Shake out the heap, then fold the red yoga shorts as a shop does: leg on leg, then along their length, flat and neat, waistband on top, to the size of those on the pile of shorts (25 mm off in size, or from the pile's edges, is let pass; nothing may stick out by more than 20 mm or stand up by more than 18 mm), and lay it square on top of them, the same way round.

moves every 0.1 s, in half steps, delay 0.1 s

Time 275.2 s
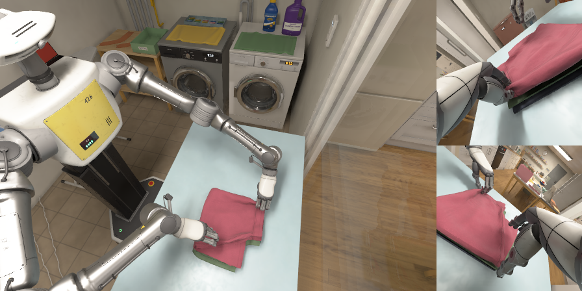C552 R470716305507600499598493483103t509490633i525611635m507613635r489613632e387639246 L535735345496599486521514597001t520443631i525425635m507427634r489429631e473659416

Lt494533503i500494500m500492501r500490500
Lt494534502i500491501m500491501
Lt497520500m500495500
Lt499507500i500498500m500499500
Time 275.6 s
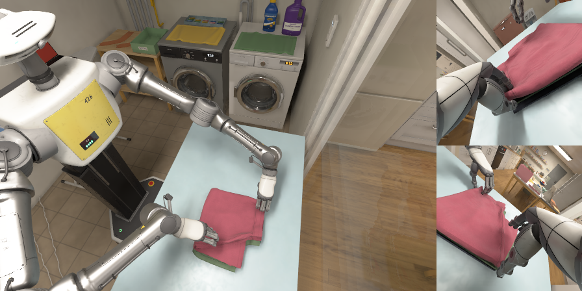C552 R470716305507600499598493483103t509490633i525611635m507613635r489613632e387639246 L535736345496599486521514597037t515474634i524420635m507420635r489419631e473659416

hold
Lt500499500
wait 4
L493494506
L494492508
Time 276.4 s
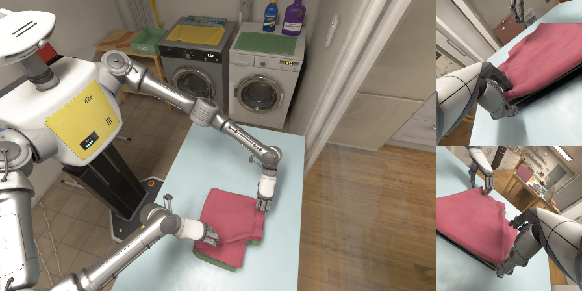C552 R470716305507600499598493483103t509490633i525611635m507613635r489613632e387639246 L535736345496599486521514597045t514480634i524419635m507419635r489418631e473659416

L495492511
L495490513
L497488514
L498486514
